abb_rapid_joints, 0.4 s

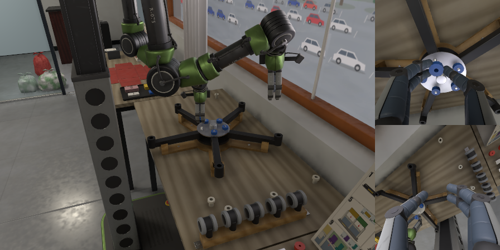R joints 24 -3 122 44 -104 111, 448 -298 361, 11 1 -99, -50 -87 -6, 36, tips 0 -27 146, 12 26 147, -12 26 147. L joints -55 -6 89 -34 -101 -61, 304 6 136, 1 -3 -100, 43 90 -2, 19, tips 0 18 145, 12 -18 146, -12 -18 147. Torso joints 797. Base. Camera -85 -1026 740, 26 83 -50, 95 -32 -3
T_ROB_R: MoveAbsJ [24.3,-2.7,122.4,44.3,-103.7,110.8], vmax, fine, tool0;
T_ROB_R: g_MoveTo 36.4;
T_ROB_R: Set_thumb [0.0,-27.4,145.9];
T_ROB_R: Set_index [11.5,26.2,146.8];
T_ROB_R: Set_middle [-11.5,25.8,146.9];
T_ROB_L: MoveAbsJ [-54.8,-6.2,88.9,-34.1,-101.2,-61.3], vmax, fine, tool0;
T_ROB_L: g_MoveTo 18.7;
T_ROB_L: Set_thumb [0.0,17.8,145.1];
T_ROB_L: Set_index [11.5,-17.7,145.9];
T_ROB_L: Set_middle [-11.5,-18.4,147.0];
Set_torso [796.7];
Set_base [0.0,0.0,0.0];

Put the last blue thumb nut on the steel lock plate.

T_ROB_R: g_MoveTo 36.2;
T_ROB_R: Set_index [11.5,26.1,146.8];
T_ROB_R: Set_middle [-11.5,25.7,147.0];
T_ROB_L: MoveAbsJ [-55.7,-5.0,85.3,-34.5,-98.1,-60.5], vmax, fine, tool0;
T_ROB_L: g_MoveTo 3.7;
T_ROB_L: Set_thumb [0.0,5.8,141.0];
T_ROB_L: Set_index [11.5,-9.3,143.0];
T_ROB_L: Set_middle [-11.5,-6.5,143.0];
Set_base [0.0,-0.2,0.0];
